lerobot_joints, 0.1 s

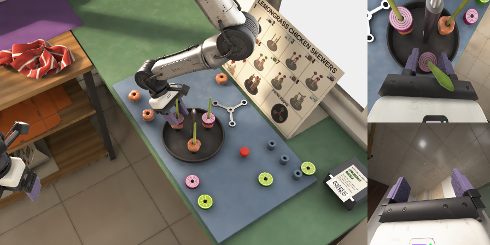R joints 75 5 -89 63 -103 83 -122, 598 19 396, 0 0 -100, 0 100 0, 94. L joints 17 45 -102 102 -7 -93 -23, 165 320 97, 32 56 -76, 86 -50 0, 43. Torso joints 635. Base. Camera 917 436 1219, -54 -7 -84, -13 99 0
{"right_j1.pos": 75.1, "right_j2.pos": 5.5, "right_j3.pos": -89.1, "right_j4.pos": 63.2, "right_j5.pos": -103.0, "right_j6.pos": 82.9, "right_j7.pos": -121.6, "right_grip.pos": 100, "left_j1.pos": 16.7, "left_j2.pos": 44.8, "left_j3.pos": -101.8, "left_j4.pos": 102.5, "left_j5.pos": -7.3, "left_j6.pos": -93.2, "left_j7.pos": -22.6, "left_grip.pos": 45, "t1.pos": 634.8, "forward.pos": 0.0, "left.pos": 0.0, "turn_left.pos": 0.0}

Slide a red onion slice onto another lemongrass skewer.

{"right_j1.pos": 75.1, "right_j2.pos": 5.5, "right_j3.pos": -89.1, "right_j4.pos": 63.2, "right_j5.pos": -103.0, "right_j6.pos": 82.9, "right_j7.pos": -121.6, "right_grip.pos": 100, "left_j1.pos": 16.6, "left_j2.pos": 44.6, "left_j3.pos": -101.8, "left_j4.pos": 102.0, "left_j5.pos": -7.3, "left_j6.pos": -92.7, "left_j7.pos": -22.5, "left_grip.pos": 40, "t1.pos": 634.7, "forward.pos": 0.0, "left.pos": 0.0, "turn_left.pos": 0.0}
